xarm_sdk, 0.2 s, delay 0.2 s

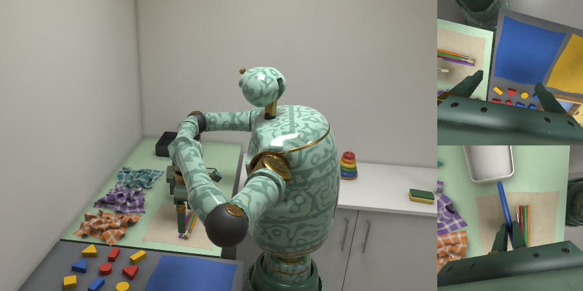R 411 3 94, 2 -17 -98, -99 -14 1, 12. L 329 296 203, 0 0 -100, -1 100 0, 110. Base. Camera 110 1235 857, 13 -91 -40, -99 -15 3
right.set_servo_cartesian([411.3, 2.6, 94.3, 179.6, -10.1, -81.6])
right.set_gripper_position(93)
left.set_servo_cartesian([329.2, 296.2, 203.0, 180.0, 0.0, -179.5])
left.set_gripper_position(850)
base.move(0.0, 0.0, 0.0)

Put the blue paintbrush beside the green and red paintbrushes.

right.set_servo_cartesian([385.0, 48.0, 60.0, 179.8, -9.8, -89.1])
right.set_gripper_position(66)
left.set_servo_cartesian([329.0, 296.2, 203.0, 180.0, 0.0, -179.5])
base.move(0.1, -0.1, 0.0)
